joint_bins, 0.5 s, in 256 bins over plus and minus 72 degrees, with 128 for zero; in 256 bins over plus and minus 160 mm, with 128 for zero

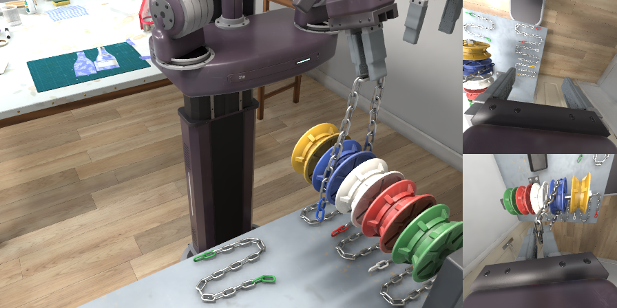R joints -24 8 1 116 -8 32 -60, 442 -34 1279, 39 10 -92, -92 1 -39, 17. L joints 5 8 -10 127 0 55 -5, 354 214 1268, 0 0 -100, 0 100 0, 94. Torso joints 879. Base. Camera 847 -519 1568, -69 39 -61, 50 87 -1

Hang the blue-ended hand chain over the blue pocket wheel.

134 152 134 114 149 136 108 0 128 128 128 128 128 128 128 255 128 128 128 128
